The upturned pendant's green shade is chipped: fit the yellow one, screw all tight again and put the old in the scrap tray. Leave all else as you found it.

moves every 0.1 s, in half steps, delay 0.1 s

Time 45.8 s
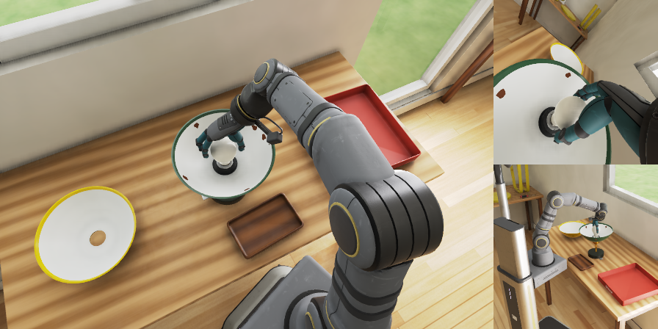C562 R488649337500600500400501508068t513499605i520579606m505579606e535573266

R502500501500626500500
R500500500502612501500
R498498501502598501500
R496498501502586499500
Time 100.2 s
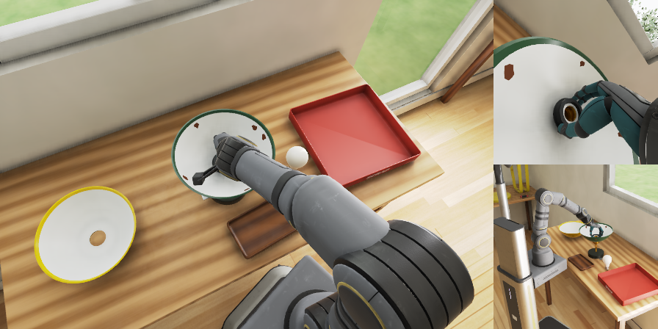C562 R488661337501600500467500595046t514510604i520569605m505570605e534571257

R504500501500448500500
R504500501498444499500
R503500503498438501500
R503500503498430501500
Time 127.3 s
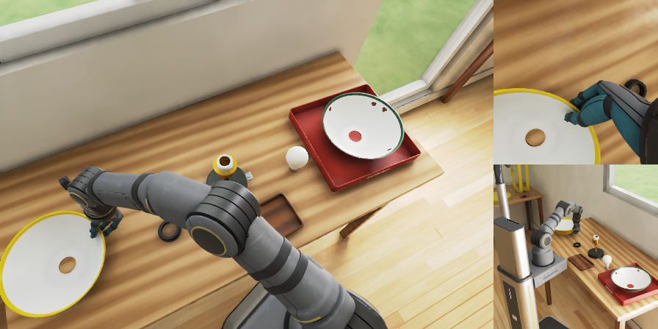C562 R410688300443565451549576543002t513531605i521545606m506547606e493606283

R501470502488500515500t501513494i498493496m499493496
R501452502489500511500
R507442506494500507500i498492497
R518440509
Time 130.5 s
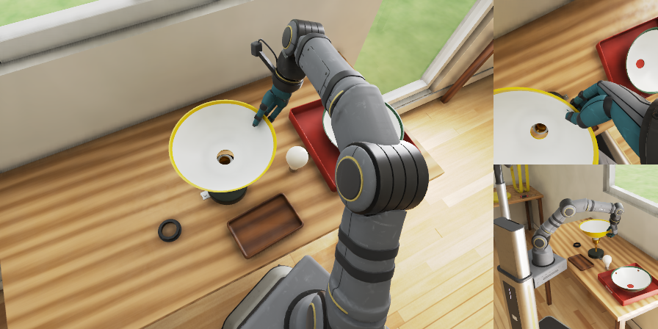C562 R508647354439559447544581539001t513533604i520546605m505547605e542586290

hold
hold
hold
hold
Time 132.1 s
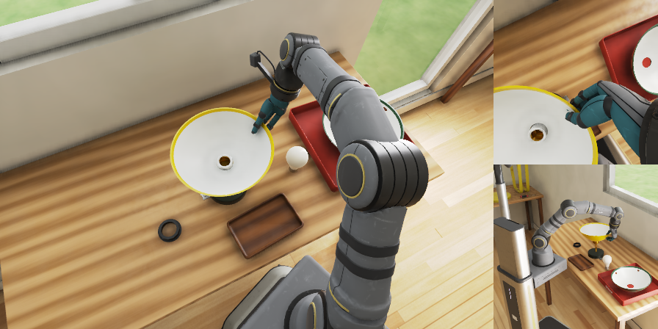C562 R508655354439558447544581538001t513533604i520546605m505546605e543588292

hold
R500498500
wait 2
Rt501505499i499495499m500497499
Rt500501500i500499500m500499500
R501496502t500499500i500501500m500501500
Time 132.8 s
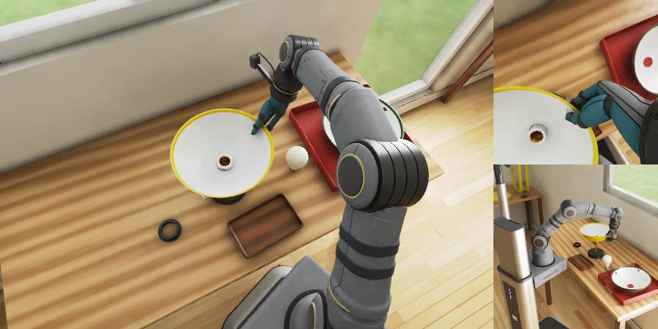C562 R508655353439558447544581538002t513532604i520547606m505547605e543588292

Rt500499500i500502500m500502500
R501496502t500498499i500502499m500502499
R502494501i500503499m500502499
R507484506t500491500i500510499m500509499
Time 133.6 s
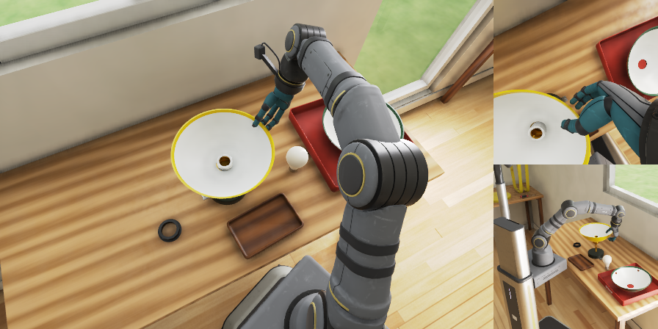C562 R511647356438558447544581538044t513512605i520568605m505569605e543588293

R513426512508492492500t500488500
R483436487514484487500m500505500
R450450462518478480500
R413468431525472478500t500499500
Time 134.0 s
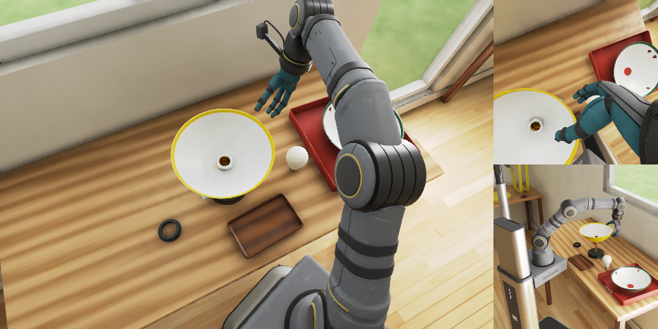C562 R510637356446565447546576547066t513500605i520579605m505579605e541586290

R387480410530468475500
R375490394534466474500
R370494389536464474500
R368496388535464476500
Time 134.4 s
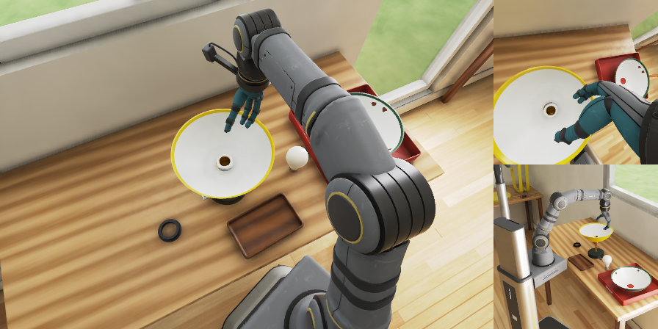C562 R491635340467581452545558568066t513500605i520579605m505579605e534576274

R368496388537464479500
R368496388538464481500
R368498388540464482500
R372512389541464486500
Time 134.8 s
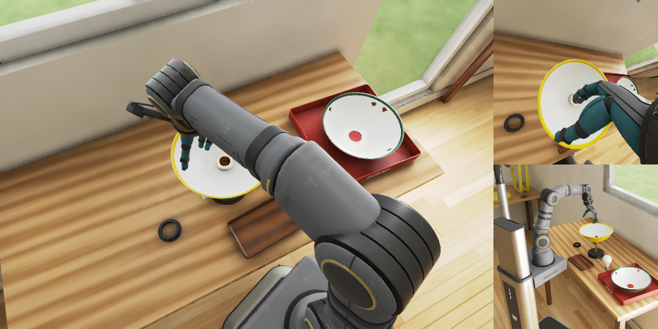C562 R470635321487593467534536587066t513500605i520579605m505579605e529573263

R380532398540464488500
R404570416537468491500e467508506
R432606438533472494500e463514523
R462638465526478497500e460520533
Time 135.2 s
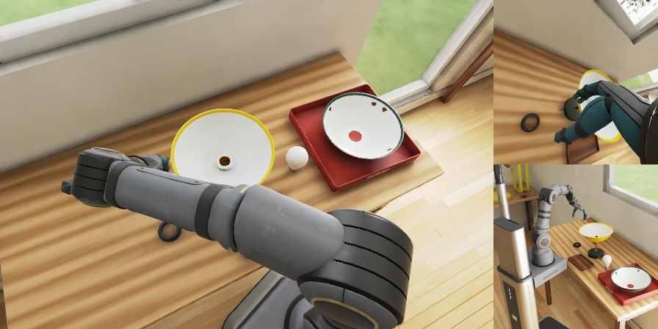C562 R453644307498599487519513597066t513500605i520579605m505579605e524574262

R482654483519482497500
R495654495515486498500
R501644498513488499500
R502612501
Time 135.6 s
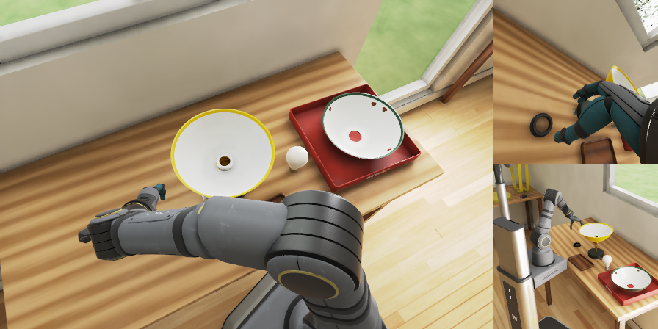C562 R450670305500600498509502600066t513500605i520579605m505579605e515579269

R502580501
R501542502
R504518501502500501500
hold
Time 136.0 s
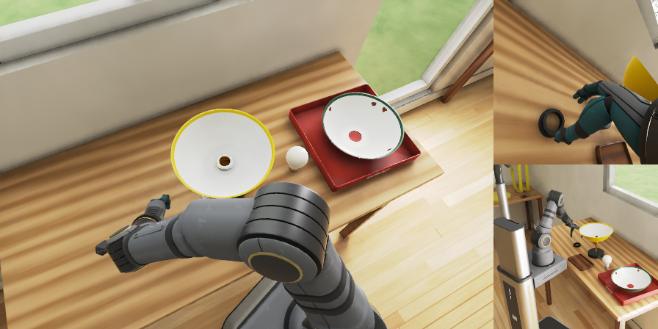C562 R450680305500600499508500600066t513500605i520579605m505579605e511582272

hold
hold
R499514502
R501532502
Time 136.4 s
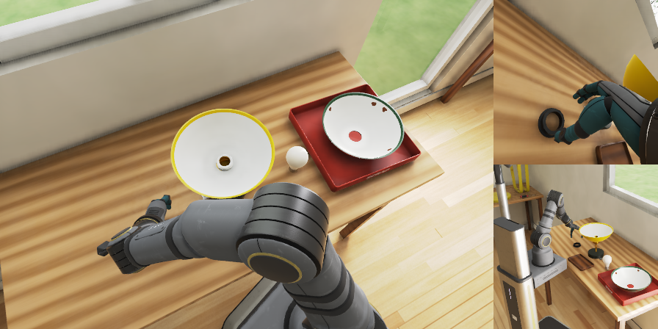C562 R451681305500600500508500600066t513500605i520579605m505579605e510582272

R501562502
R504580501
R504576501
R504560501e473532522
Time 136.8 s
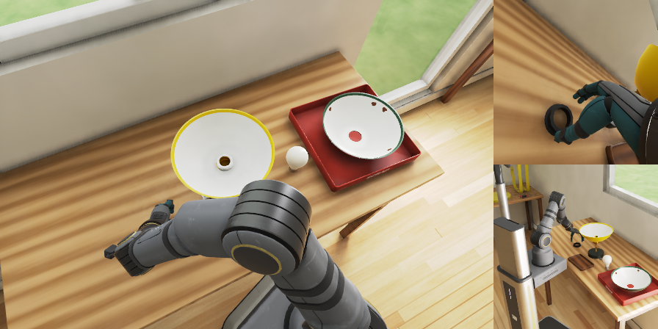C562 R451692305500600500508500600066t513500605i520579605m505579605e505587275

R502534501
hold
hold
hold
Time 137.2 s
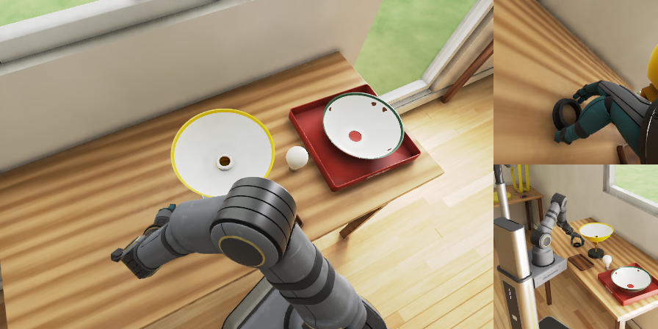C562 R451696305500600500508500600066t513500605i520579605m505579605e503590277

Rt500502500i500497500m500497500
Rt500507500i500491500m500491500
Rt500511500i500487500m500488500
Rt500511500i500488500m500488500
Rt500510500i500495500m500495500
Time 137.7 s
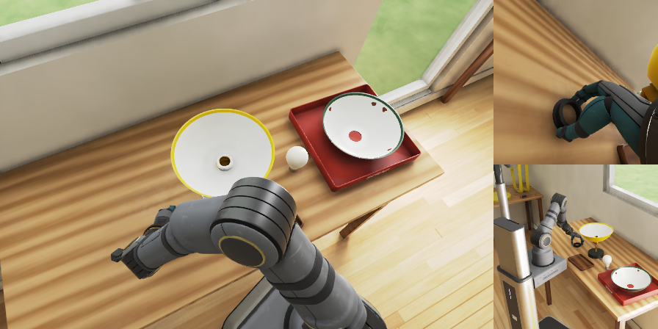C562 R451696305500600500508500600049t513507605i520568605m505569605e503590277

Rt500502500i500499500m500499500
Rt501510499i499496499m500496499
Rt501518498i499491499m500492498
R502498501t501520497i499490499m500491498
R502486501500498500500t501522497i499488499m500488498
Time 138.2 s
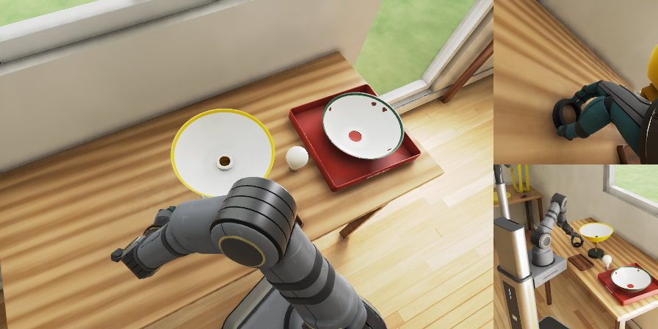C562 R451696305500600500508500600047t513508605i520567605m505568605e503590277

R499466502500492500500
R499434502500468500500
R499404502500440500500
R502380501498414499500
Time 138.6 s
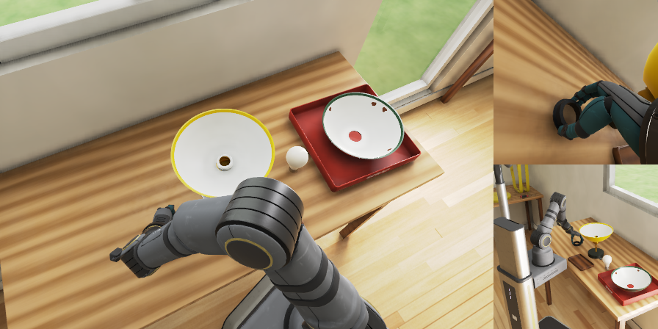C562 R451688305500600500493500600046t512508605i520567605m505568606e509583273

R502368501498398499500
R502378501500404500500
R501398502500422500500
R499420502500438500500
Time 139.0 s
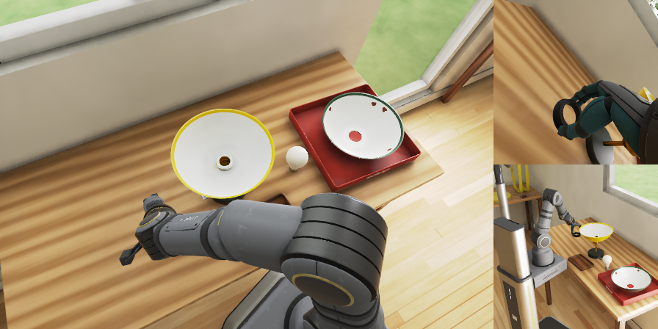C562 R451669304501600499447501585046t512508605i520567605m505567606e526573261

R499430504499446502500
R499432504499448502500
R503434505500448500500
R504438507500446500500
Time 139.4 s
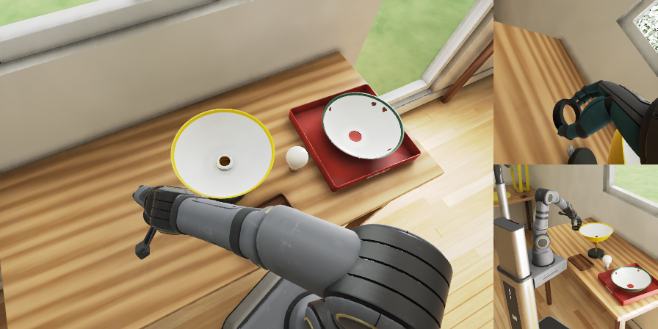C562 R452657305500600500423501564046t512508605i520567605m505567606e532571254

R504442507500442500500
R506442508499442502500
R510438511499438502500
R528436526498418501500
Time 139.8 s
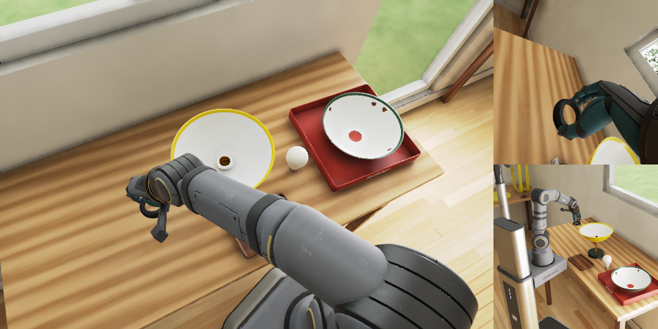C562 R453647306501600500407501536046t512508605i520567605m505567606e533571252

R550436546498396499500e523510583
R580452573498378499500t503522497
R602472591499370502500
R616500601499368502500
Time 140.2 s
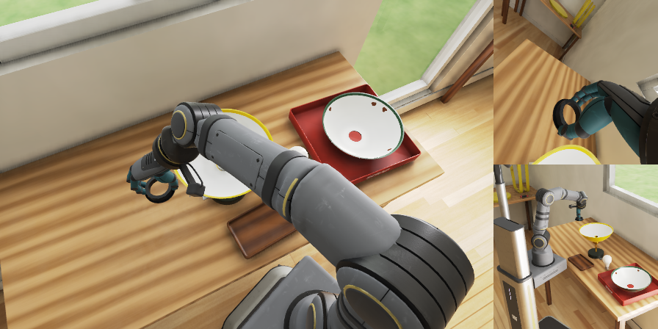C562 R461637313501600500402501478046t513508605i520567605m505567606e537574269

R618526602498370499500
R611556596499372498500
R598580584499380496500
R574590563499402496500
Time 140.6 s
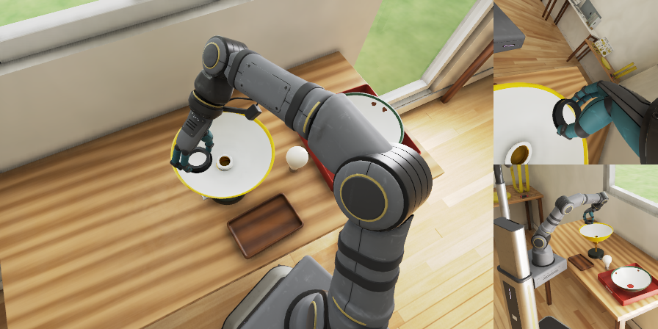C562 R480641330499600500444500417046t514508605i520567605m505567606e539589294

R553586543501428496500
R529572524501458498500
R513554512
R503532503501494498500t500522496m500490497
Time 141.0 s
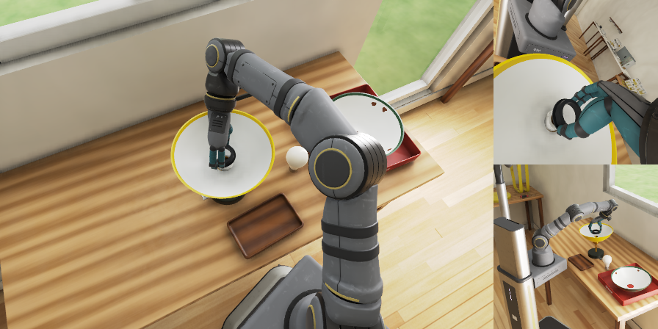C562 R488655337499600500480500402046t514508605i520567605m505567606e536599301

hold
hold
hold
R500500500
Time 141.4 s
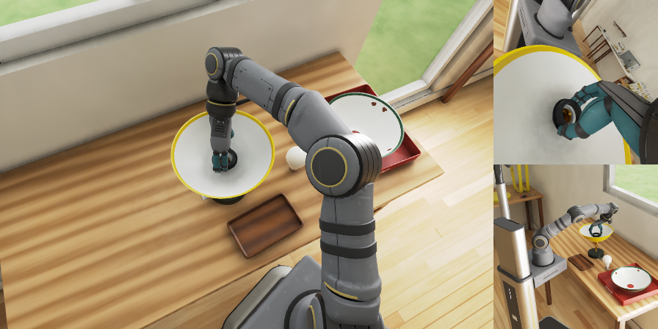C562 R489658337500600500482500402046t513508604i520567605m505567605e536599302

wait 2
R500502500
R501506498
hold
R501506498
R500504500
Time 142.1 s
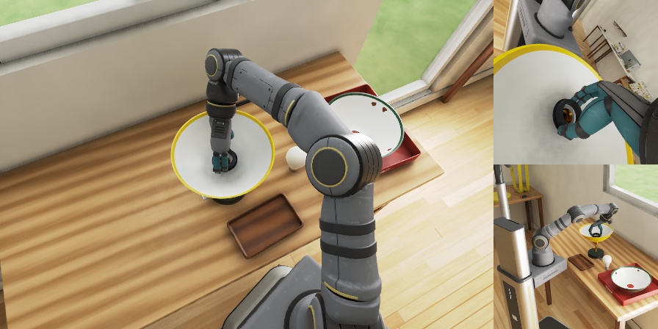C562 R489659337500600500482500402046t513509604i520567605m505567605e536599302

R500504500
R500506500
R500508500
R500510500
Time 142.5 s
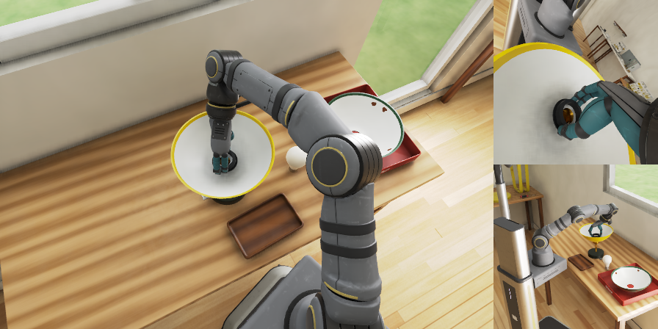C562 R489660337500600500482500402046t513509604i520567605m505567605e537599302

R500510500
hold
hold
hold
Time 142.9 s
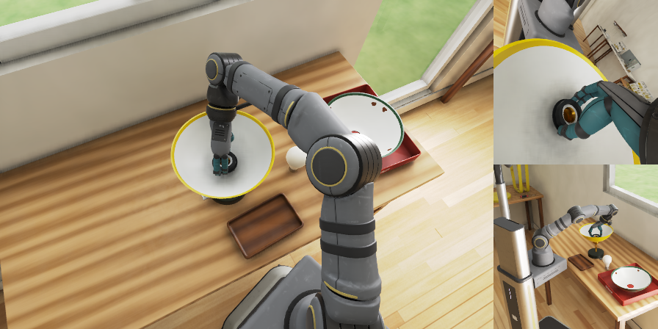C562 R489661337500600500481500402046t513508604i520567605m505567605e537600302

R500502500502518501500
R500502500502542501500
R498502501502580499500
R498502501501610498500
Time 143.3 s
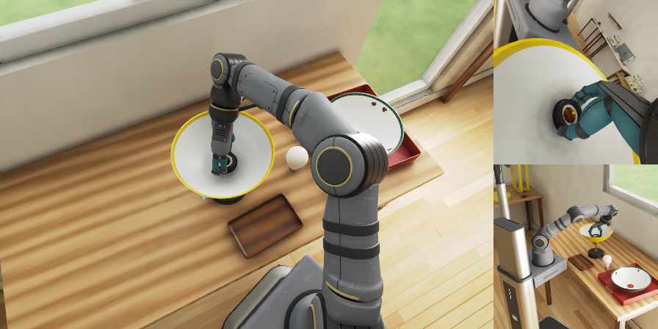C562 R489661337500600500463500407046t513508604i520566605m506567604e540597300

R498502501500632500500
R498502501500640500500
R497502503500644500500
R499502504500644500500
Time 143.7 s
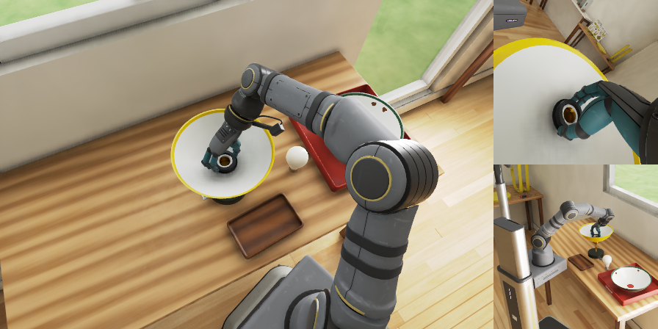C562 R488661337500600500408500460046t513508604i520566605m506567604e547585288

R499502504500644500500
R501502504501642498500
R501502504501632498500
R503504503501624498500
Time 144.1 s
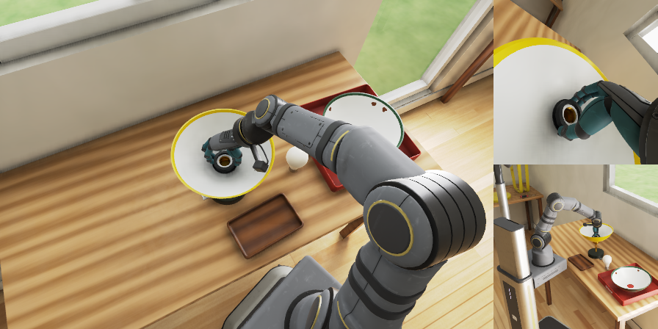C562 R488661337500600499409500541046t512508604i520566605m506567604e542574269

R503504503501606498500
R503502503501586498500
R501502502500568500500
R502502501500558500500
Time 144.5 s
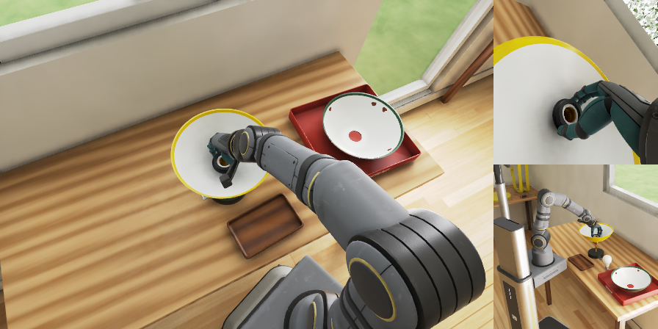C562 R488661337499600500448500585046t513508604i521567605m506567604e536571260

R502502501498554499500
R502502501499558498500t502522497
R501502502499568498500
R501502502499578496500
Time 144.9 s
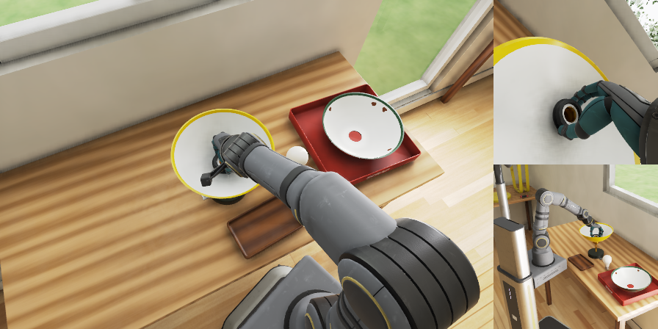C562 R488661337499600499475500597046t513509604i521567606m506568604e534571258

R503502505501586496500
R503502503501602498500e462514535
R503502503501620498500
R503502503499636498500
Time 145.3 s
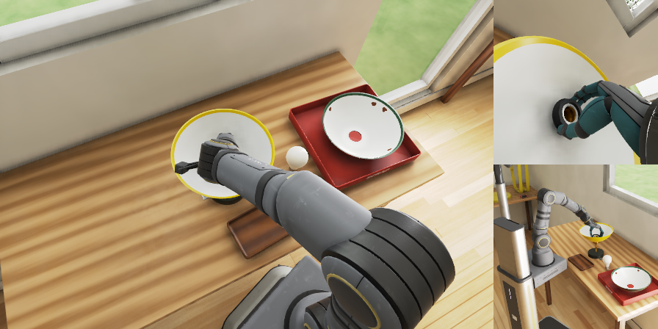C562 R489661337498600500530501595046t514509605i521567606m506568604e529573262

R503502503499642498500
R502502501499644498500
R502502501499642498500
R502502499499642498500
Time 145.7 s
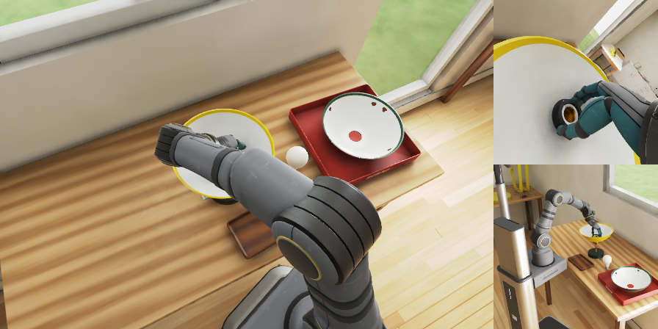C562 R489661337499600501591501542046t514508605i520566606m506567604e518580274

R502502499498638499500
R501502498498622499500
R500502500498598499500
R500502500498562499500
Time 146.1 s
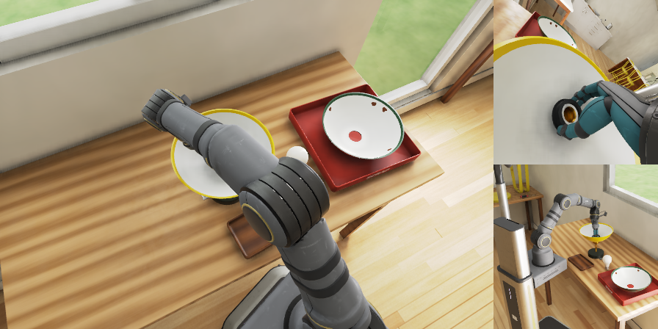C562 R489661337500600501596501471046t514508605i520566606m506567604e511590284

R500502500498530499500
hold
hold
hold
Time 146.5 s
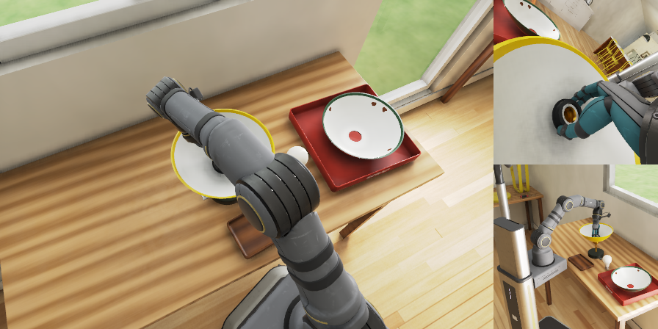C562 R489661337500600501591500458046t514508605i520566605m506567604e510592286

Rt500511499i499495499m500495499
R502502501500496500500t500501500i500500501m500499500
R500502500500494500500t500499500i500501500m500501500
R499502502500490500500t500499500i500502500m500502500
R499502502498478499500t500499500i500502499m500503500
R499500502498460499500t500498500i500503500m500504501
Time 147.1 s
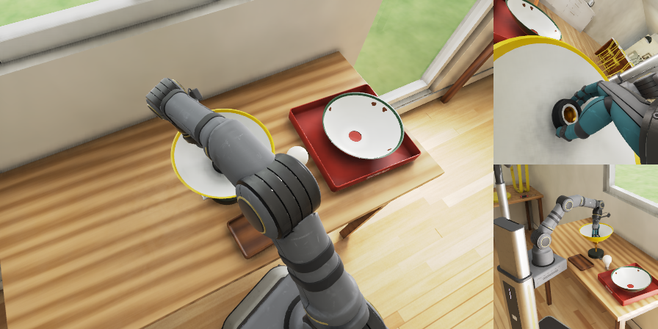C562 R489662337500600501593501462050t514505605i521568605m505568604e510591286

R501500502500424500500t499492500i500511500m500511501
R499500502500390500500t499492500m500510501e530448450
R500498500500366500500t499495500i499507500
R500498500501356498500t499500500m500502500
